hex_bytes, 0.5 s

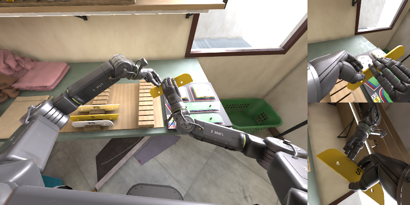R 71 395 416, 10 28 96, -56 -78 28, 49, tips 13 8 105, 18 69 105, 3 69 106, -11 69 102, -23 65 91. L 22 391 432, 67 70 -25, -18 -17 -97, 12, tips 12 -26 105, 20 -51 105, 4 -51 105, -9 -35 49, -18 -35 45. Base. Head 4 51. Camera 582, 0 78 63, 100 0 0

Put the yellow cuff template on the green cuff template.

7A672B8149368AC86293C80080080080080080080080080080080080080080080041A99A4C49705917BED3480C7FC800800800800800800800801806827807817832800800800800800
